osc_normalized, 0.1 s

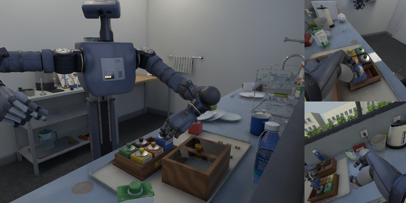R 498 -372 248, 17 80 -57, 98 -21 0, 18, tips 15 24 124, 15 70 126, 6 43 74, -10 40 66, -21 39 60. L 531 30 108, -56 -16 -81, -27 96 0, 5, tips 16 -33 124, 17 -60 125, 6 -45 63, -10 -43 56, -22 -42 51. Base. Camera 1123 -412 431, -81 53 -26, 54 84 0

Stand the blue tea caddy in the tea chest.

[0.000, 0.000, 0.000, 0.000, 0.000, 0.000, 0.64, 0.000, 0.000, 0.000, 0.000, 0.000, 0.000, 0.000, 0.000, 0.000, 0.000, 0.000, 0.000, 0.000, 0.000, 0.000, -0.001, 0.002, -0.011, 0.000, 0.000, 0.000, 1.00, 0.000, 0.000, 0.000, 0.000, 0.000, 0.000, 0.000, 0.000, 0.000, 0.000, 0.000, 0.000, 0.000, 0.000, 0.000, 0.000, 0.000, 0.000]
